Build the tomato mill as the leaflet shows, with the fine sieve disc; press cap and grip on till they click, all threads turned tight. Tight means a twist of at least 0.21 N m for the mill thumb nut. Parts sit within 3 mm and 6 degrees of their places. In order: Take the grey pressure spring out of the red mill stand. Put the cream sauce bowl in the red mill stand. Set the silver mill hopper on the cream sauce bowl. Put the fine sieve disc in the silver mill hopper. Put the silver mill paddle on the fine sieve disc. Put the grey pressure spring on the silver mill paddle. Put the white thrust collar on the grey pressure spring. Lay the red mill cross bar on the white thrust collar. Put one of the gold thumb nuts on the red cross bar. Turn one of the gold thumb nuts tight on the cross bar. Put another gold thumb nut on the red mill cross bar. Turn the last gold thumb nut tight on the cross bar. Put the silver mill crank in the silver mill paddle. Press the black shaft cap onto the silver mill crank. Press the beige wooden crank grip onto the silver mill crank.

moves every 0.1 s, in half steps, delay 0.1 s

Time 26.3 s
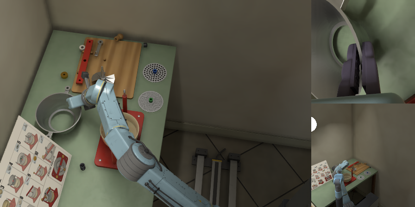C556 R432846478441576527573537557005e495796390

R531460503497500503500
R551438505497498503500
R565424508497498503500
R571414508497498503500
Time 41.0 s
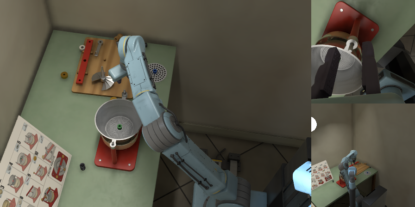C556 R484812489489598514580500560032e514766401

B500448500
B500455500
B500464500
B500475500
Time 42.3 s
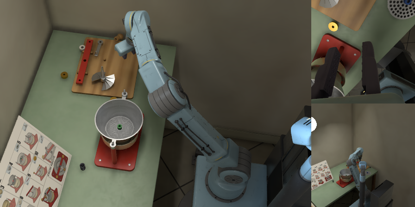C556 R487813516489598516580500560032e518766430

R443534506525512514503
R427542506530514517500
R424542507531516520500
R430540507530514519500
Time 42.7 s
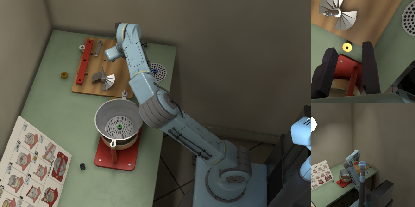C556 R474820517481593533585499552035e510772423

R442538504525512516500
R461538504516508509500
R484532502508504504500
R496520500
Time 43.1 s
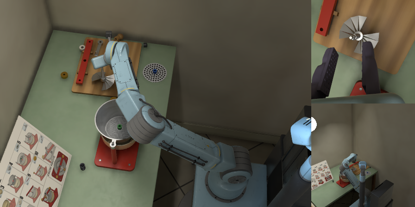C556 R462829518475583550590500544035e501782415

hold
hold
hold
R489512506500502500494
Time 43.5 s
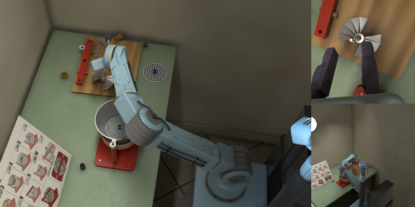C556 R461831518475582551590501543035e501783415

R481524511500502500491
R478534510500502500500
R485534506
R491536503500502500500
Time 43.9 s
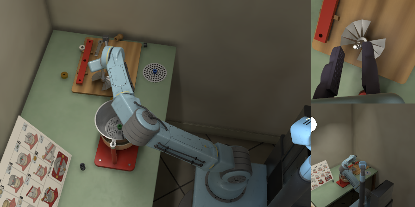C556 R458836519475582551591501542026e498787416

R497534503
R500534500
R499534498
R499528498
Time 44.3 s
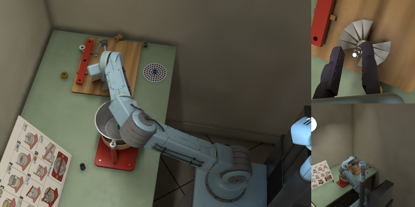C556 R457844520476582552591501541026e496791417

R499526498500500500491
R497516499
R497506499
hold
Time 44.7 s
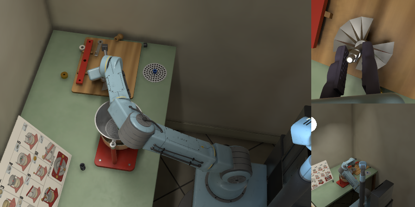C556 R456849520476582552591501541017e495793417

R500500500500500500483
hold
hold
hold
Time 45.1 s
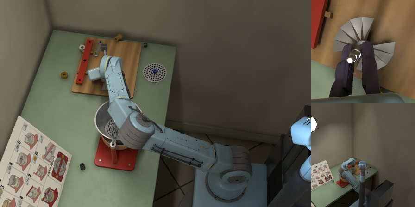C556 R456849520476582552591501541012e495793417

R500498500
R500482500
R500466500
R500460500
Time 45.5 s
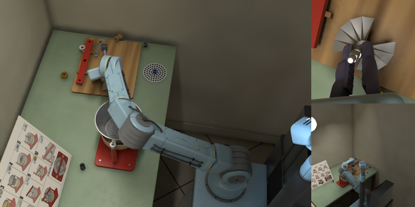C556 R456848520476582552591501541011e495793417

R500464500
R500478500
hold
hold
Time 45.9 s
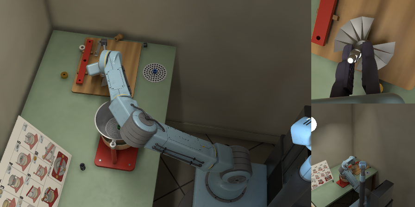C556 R456840520476582552591501541011e496790417

hold
R502484489501492502500
R505466475501482502500
R512444457500472500500
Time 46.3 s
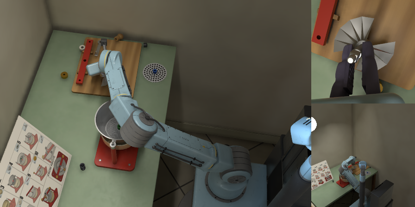C556 R456840519475582551590501543011e497788416

R513432444499464498500
R515422437498458501500
R514418435498456501500
R516418434500456500500
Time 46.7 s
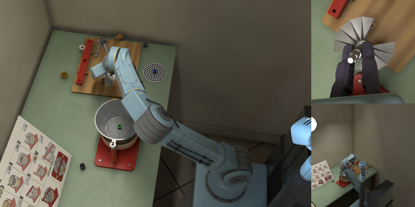C556 R459825507462582543576501565011e510771411

R515418432500456500500
R516418434497456499500
R516420434499456498500
R519426425500452500500
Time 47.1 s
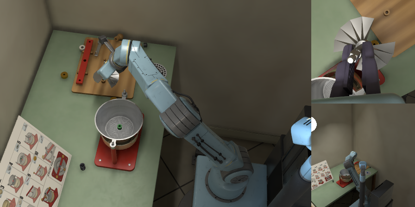C556 R463808493450582528550501586011e529755409

R523440417498450501500
R525470412498450501500
R524504410499450498500
R524538414499450498500
